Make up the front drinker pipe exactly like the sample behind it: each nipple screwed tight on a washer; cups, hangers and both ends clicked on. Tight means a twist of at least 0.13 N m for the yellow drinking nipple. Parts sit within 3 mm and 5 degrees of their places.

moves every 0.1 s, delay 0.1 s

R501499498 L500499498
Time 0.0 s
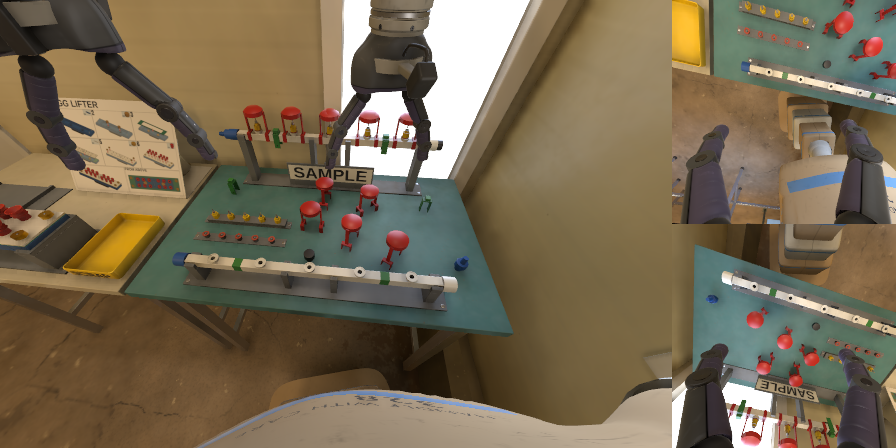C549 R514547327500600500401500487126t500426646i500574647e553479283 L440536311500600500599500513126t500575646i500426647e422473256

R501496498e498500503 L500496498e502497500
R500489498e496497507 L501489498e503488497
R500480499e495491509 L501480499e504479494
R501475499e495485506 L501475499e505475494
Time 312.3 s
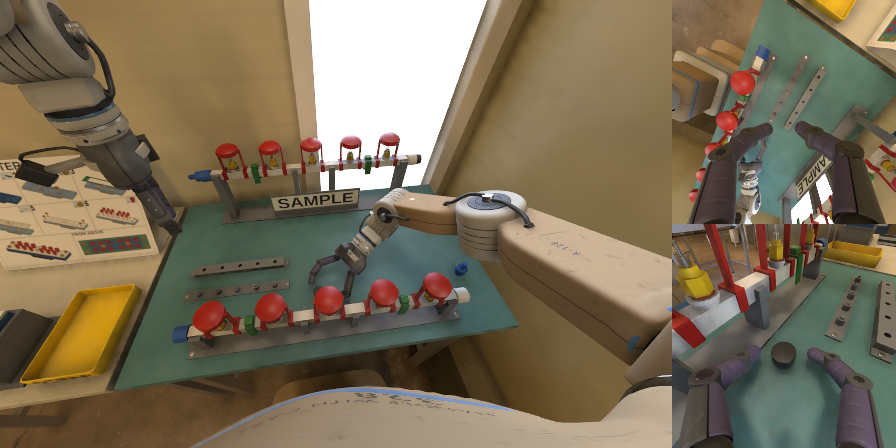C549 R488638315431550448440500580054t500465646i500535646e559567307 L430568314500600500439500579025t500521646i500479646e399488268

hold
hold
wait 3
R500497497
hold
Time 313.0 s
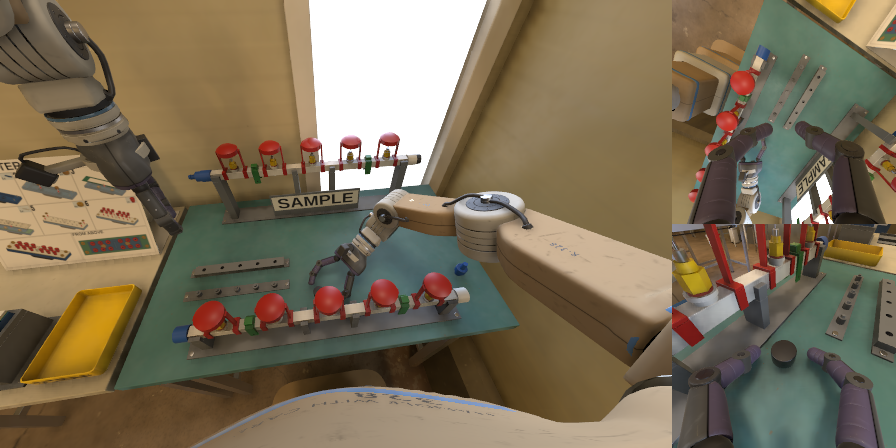C549 R488639315431550448440500580054t500465646i500535646e560567307 L430568314500600500439500579025t500521646i500479646e399488268

R501498498
hold
Rt500505500i500495500
R500498497
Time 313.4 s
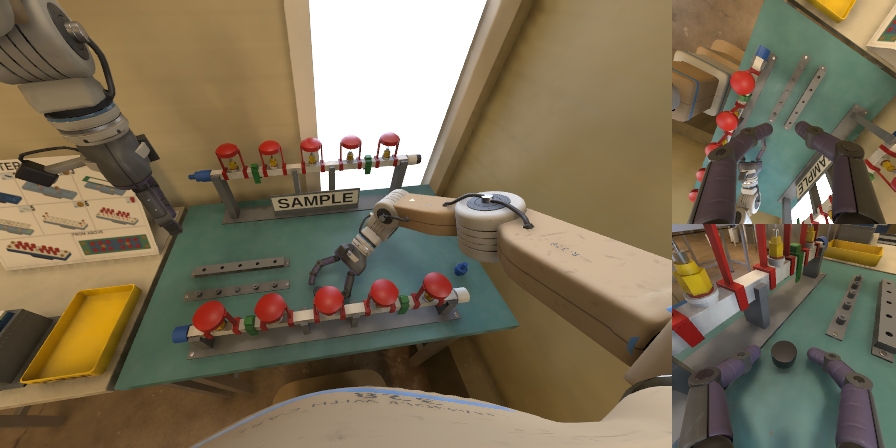C549 R488638315431550448440500580054t500465646i500535646e560567307 L430568314500600500439500579025t500521646i500479646e399488268

hold
Rt500504500i500495500
Rt500504500
Rt500504500i500496500
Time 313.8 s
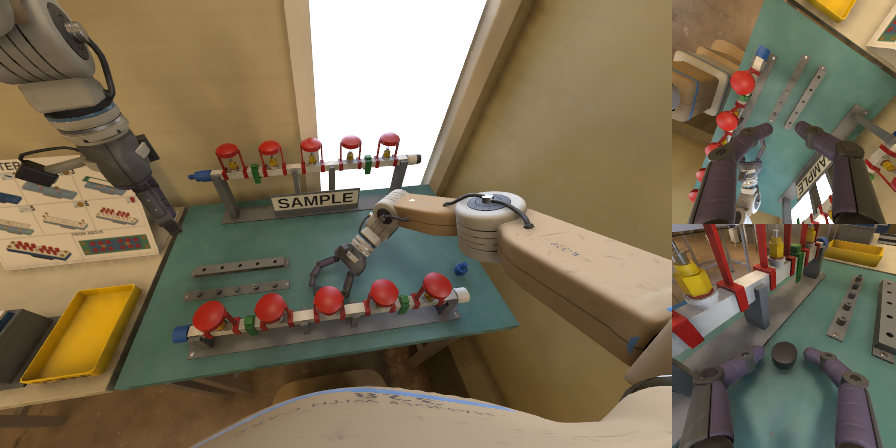C549 R488638314431550448440500580044t500470646i500530646e560568307 L430568314500600500439500579025t500521646i500479646e399488268

Rt500504500i500496500
Rt500504500i500496500
Rt500504500i500496500
Rt500504500i500496500
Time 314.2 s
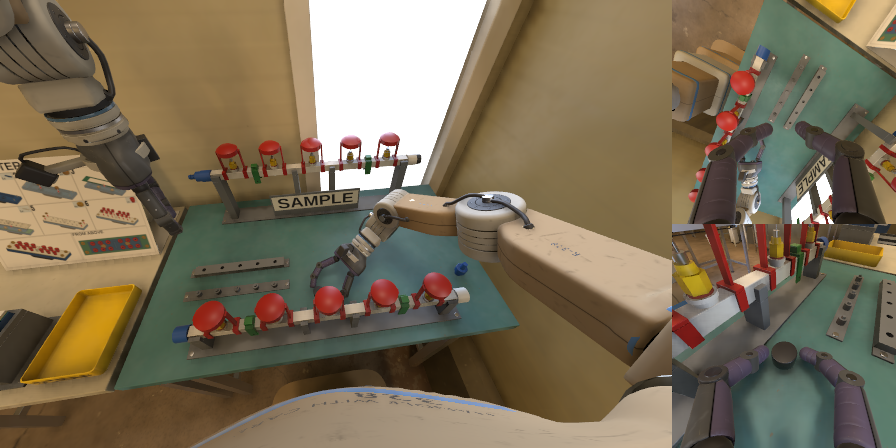C549 R488638314431550448440500580034t500475646i500525646e560568307 L430568314500600500439500579025t500521646i500479646e399488268

Rt500504500i500496500
Rt500504500i500496500
Rt500507498i500490497
Rt500523489i500466483
R501497498t500536478i500450464
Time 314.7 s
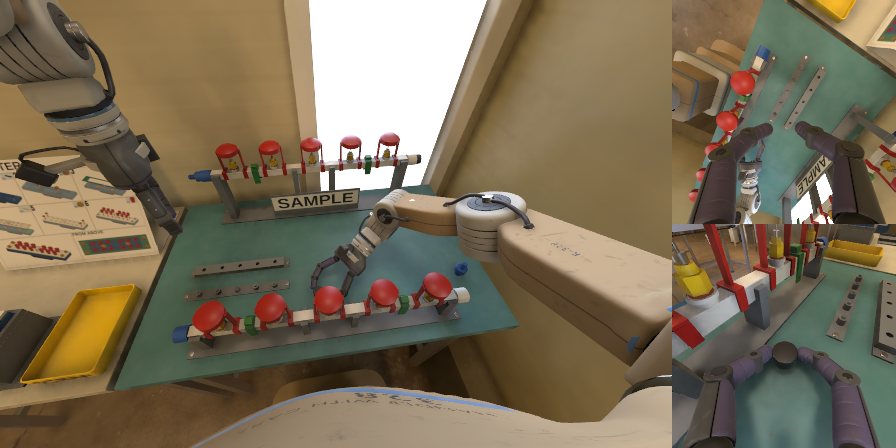C549 R488638314431550448440500580026t500479646i500522647e560568307 L430568314500600500439500579025t500521646i500479646e399488268

R501489498501500499500t500539474i500446458
R500481499501500498500t500539475
R500474502503500495500t500538476
R499471505506500492500
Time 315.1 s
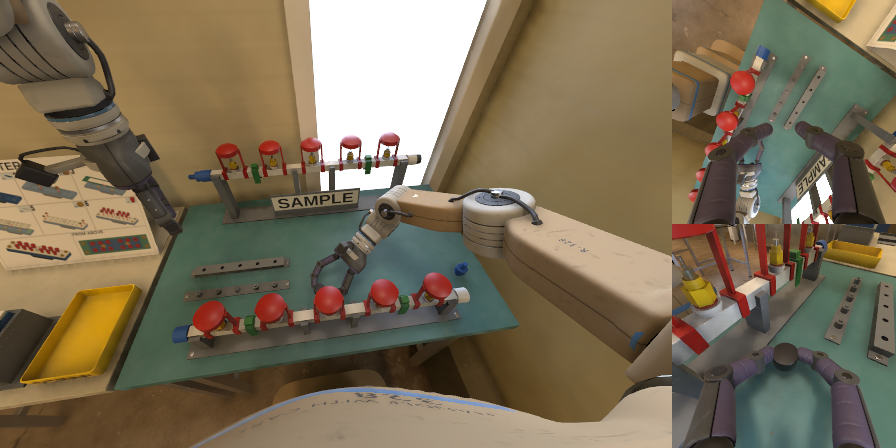C549 R488635314431551448440500580021t500482644i500520645e563566308 L430568314500600500439500579025t500521646i500479646e399488268

R499467507510500488500e509468512
R498467509512500485500e501463510
R498465510513500483500
R497466510513499483500
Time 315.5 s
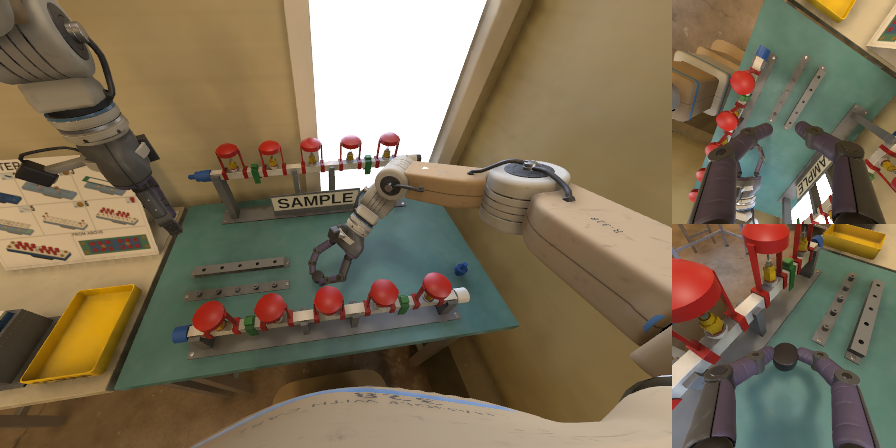C549 R487621319443571458440500580021t500482644i500520645e566550313 L430568314500600500439500579025t500521646i500479646e399488268

R497466508514499482500
R497466505514500482500
R498466499514500481500
R499467494514500481500e467451490
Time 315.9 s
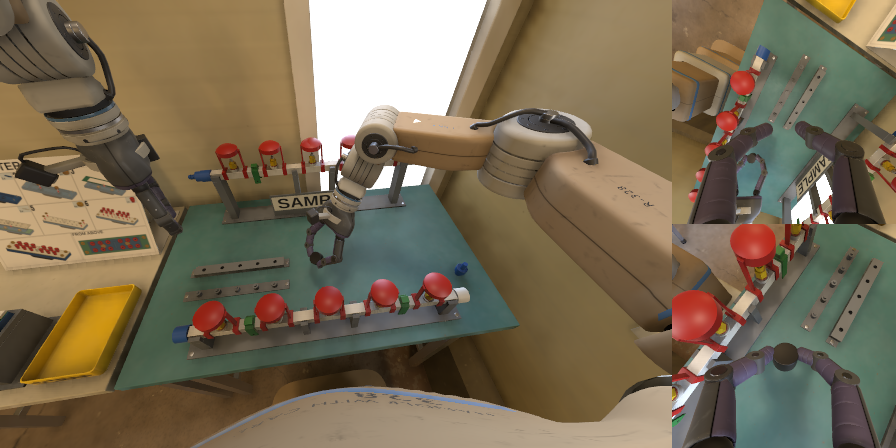C549 R487610323461587471440500580021t500482644i500520645e559537314 L430568314500600500439500579025t500521646i500479646e399488268

R500471487514499482500e467450485
R502473482514500482500e466454480
R502478480512500484500e468463478
R502483481510500487500e473470479
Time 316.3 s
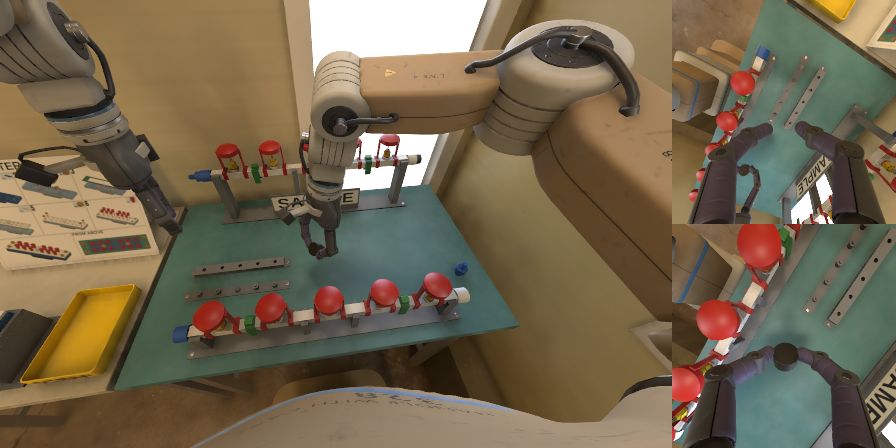C549 R487598319486599490440500580021t500482644i500520645e547517309 L430568314500600500439500579025t500521646i500479646e399488268

R502489487506500492500e481480484
R502494492503500496500e490490491
R502497496e495497496
hold
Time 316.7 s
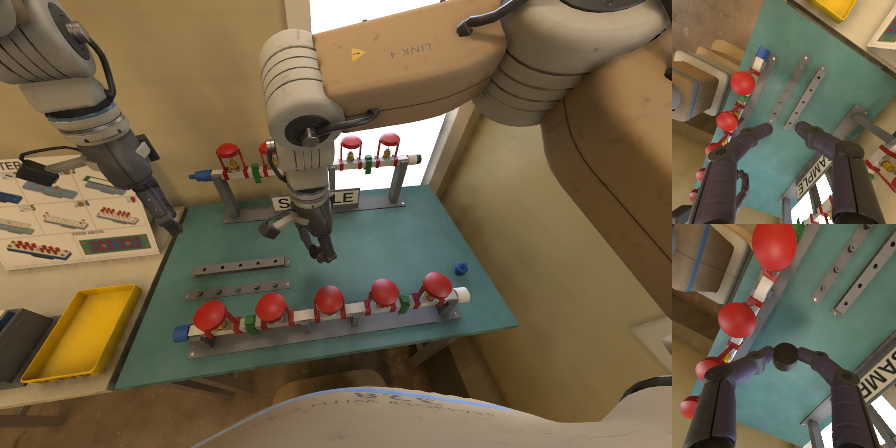C549 R488593314500600500440500580021t500482644i500520645e539508302 L430568314500600500439500579025t500521646i500479646e400488269

hold
hold
R501499499500500500500
hold
R502499499 B500500495
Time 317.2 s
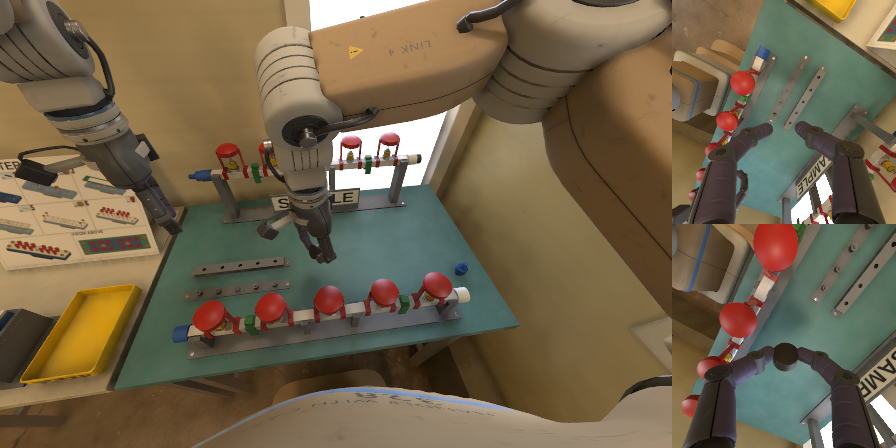C549 R488593314500600500440500580021t500482644i500520645e539507302 L430568314500600500439500579025t500521646i500479646e399488269

B500499485
B501499473
B501498462
B501498451
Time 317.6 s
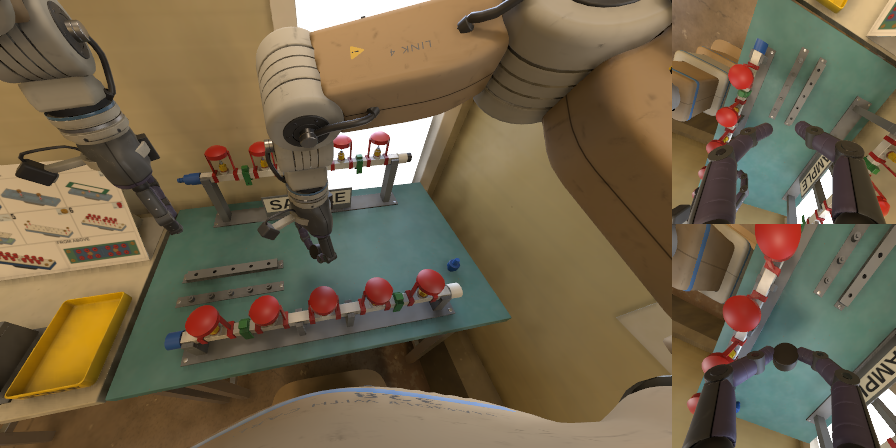C549 R488593314500600500440500580021t500482644i500520645e539508302 L430568314500600500439500579025t500521646i500479646e400488269

B501497442
B502497434
B502496428
B502496423
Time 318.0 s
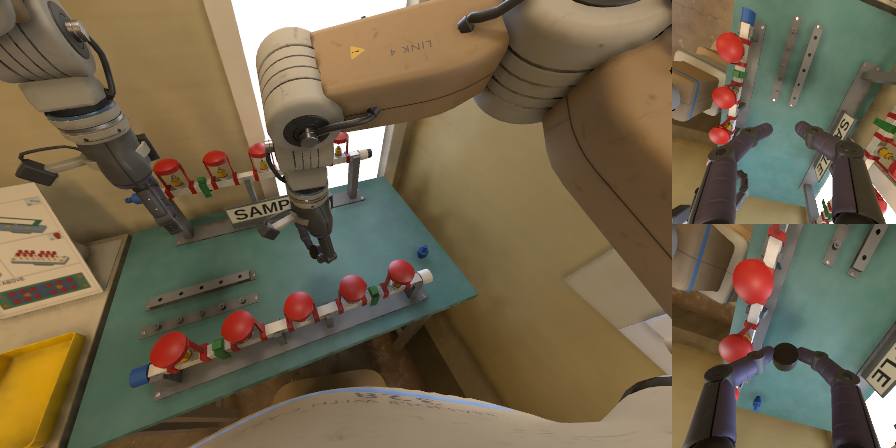C549 R488593314500600500440500580021t500482644i500520645e537508303 L430568314500600500439500579025t500521646i500479646e398488266

B501496418
B501496419
B502496419
B502496419
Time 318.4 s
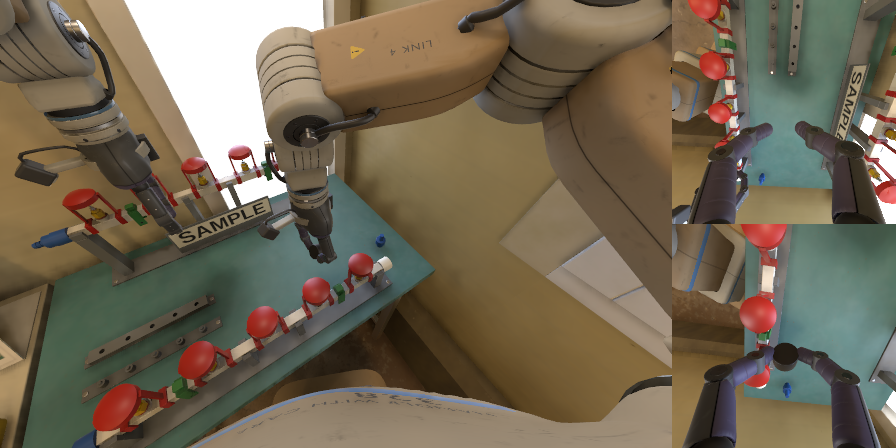C549 R488593314500600500440500580021t500482644i500520645e536507303 L430568314500600500439500579025t500521646i500479646e398488265

B502496422
B501496428
B501497434
B501497442
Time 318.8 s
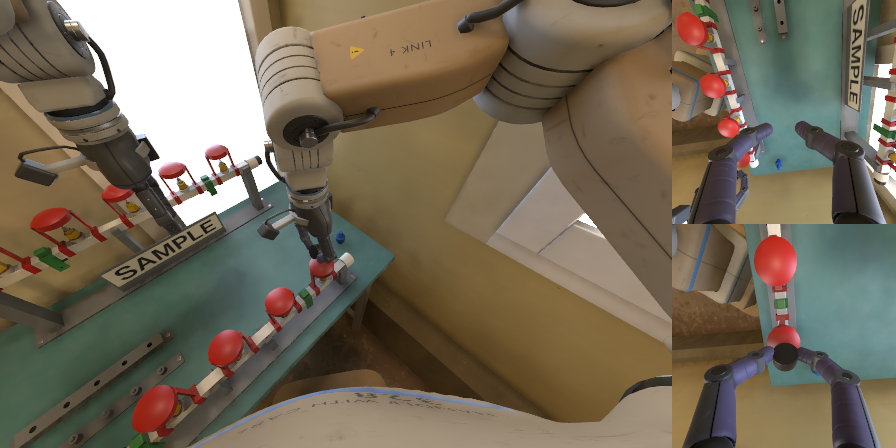C549 R488593314500600500440500580021t500482644i500520645e539507302 L430568314500600500439500579025t500521646i500479646e399488268

B501498450
B501498462
B501499472
B501499484
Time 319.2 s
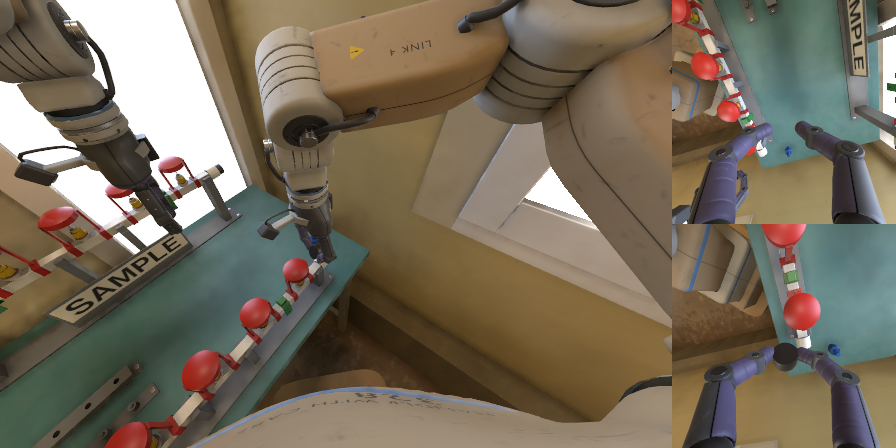C549 R488593314500600500440500580021t500482644i500520645e538507302 L430568314500600500439500579025t500521646i500479646e399488267

hold
hold
hold
hold
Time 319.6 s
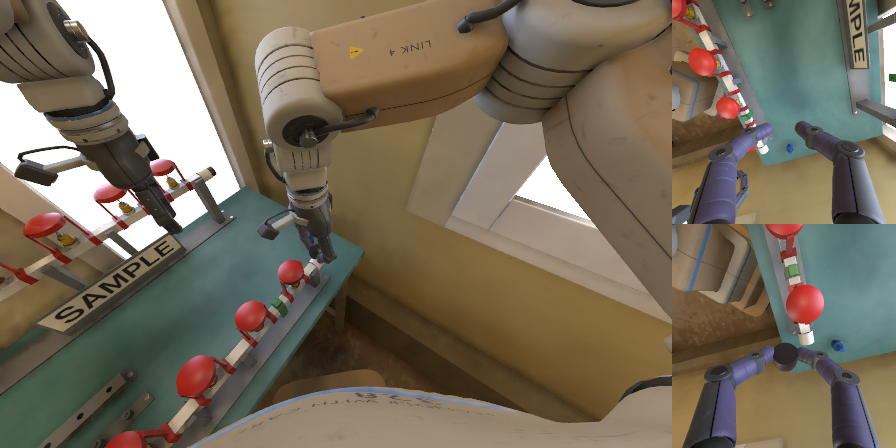C549 R488593314500600500440500580021t500482644i500520645e539508302 L430568314500600500439500579025t500521646i500479646e399488269

hold
R503502502499490502500
R504505506499479504500
R505509510499466506500
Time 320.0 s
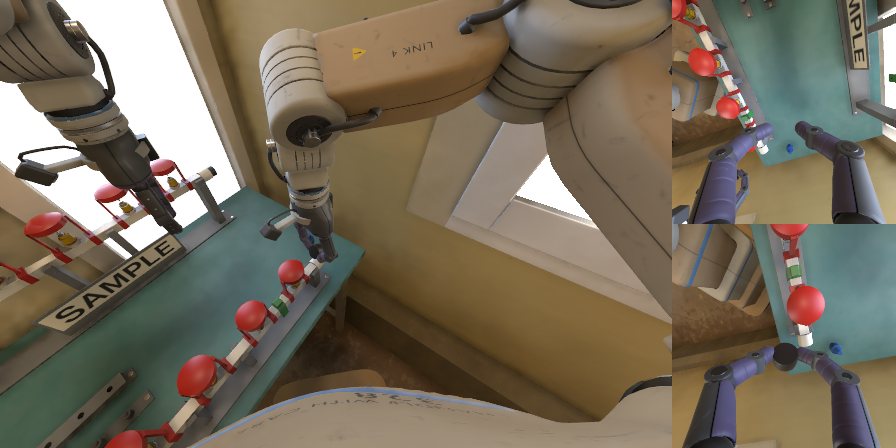C549 R488594315498600499429499570021t500482644i500520645e541508303 L430568314500600500439500579025t500521646i500479646e400488269

R505512512499457508500
R506514514500450510500e517504508
R506514515502449511500
R507514515504450512500
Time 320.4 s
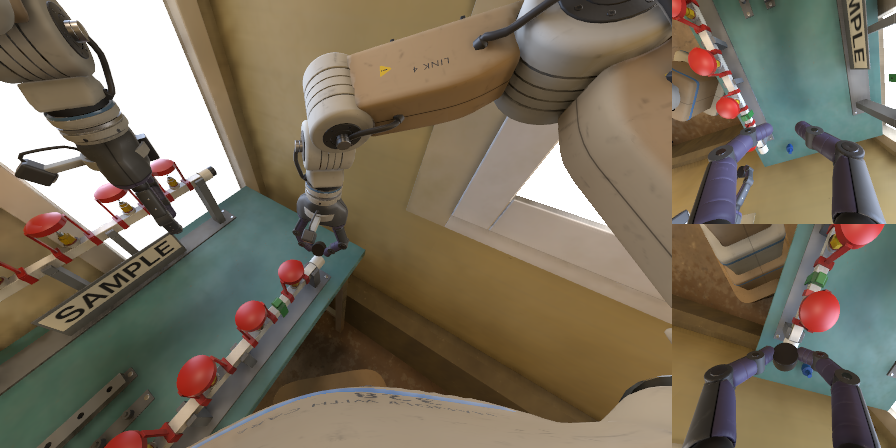C549 R490600321487599494401488512021t500482644i500520645e547509306 L430568314500600500439500579025t500521646i500479646e399488268

R507515515505449512500
R506514515506449513500
R505514515508449514500e509508505
R506514515510450515500e511513507
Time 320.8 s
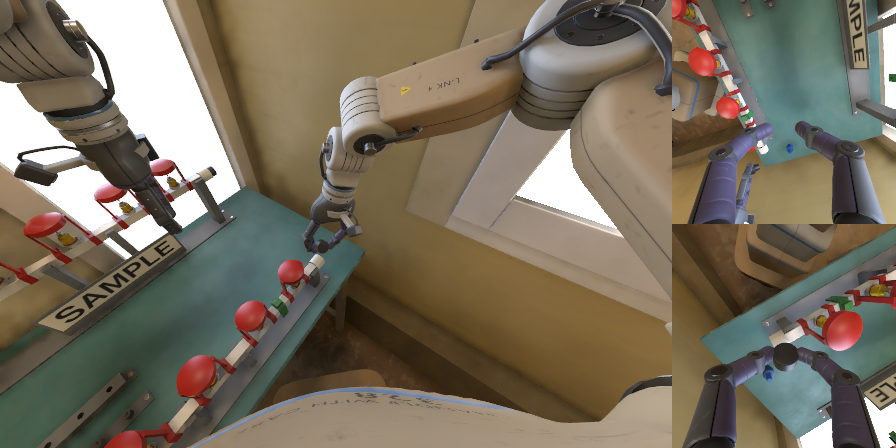C549 R491607328475596488423473442021t500482644i500520645e553513309 L430568314500600500439500579025t500521646i500479646e399488268

R506514514511451515500e512520509
R506514514512452515500e512524509
R506515514514453516500e511526508
R506515515516452517500e510526507
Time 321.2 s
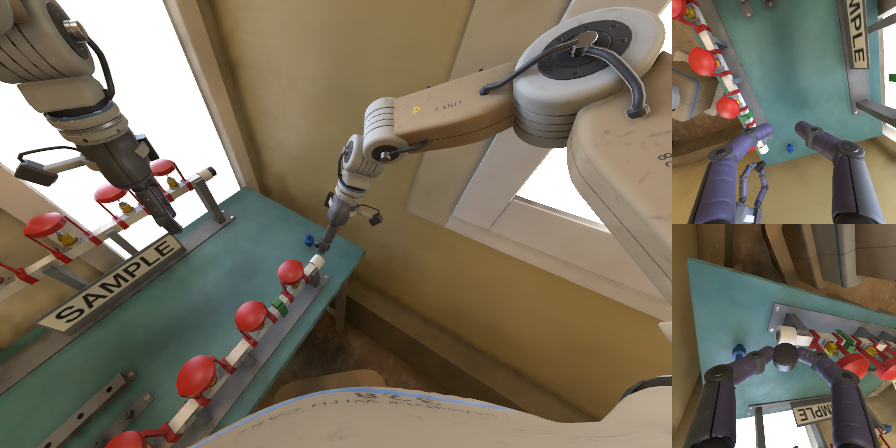C549 R493612333466593484475475406021t500482644i500520645e557519311 L430568314500600500439500579025t500521646i500479646e399488268

R506514515516454517500e507525506
R506514515518455518500e506527504
R505515514519455519500e502525503
R505515514520456519500e499527502
